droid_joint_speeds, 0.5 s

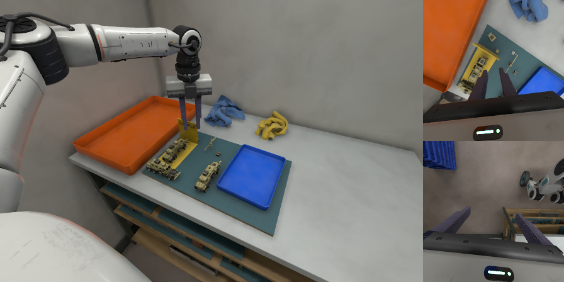R joints 118 15 69 99 -119 -98 -121, 171 -603 244, 0 0 -100, 0 100 0, 128. L joints 117 50 -120 76 -74 86 66, 536 385 123, 2 3 -100, 71 -71 -1, 32. Torso joints 285. Base. Head 33 39. Camera 142 47 466, 65 43 -63, 55 -84 0

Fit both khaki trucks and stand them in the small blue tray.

[0.00, 0.00, 0.00, 0.00, 0.00, 0.00, 0.00, 0.00, -0.36, -0.46, 0.04, -1.27, 0.11, 0.07, -0.11, 0.75, 0.000, 0.000, 0.000, 0.000, 0.00, 0.00]
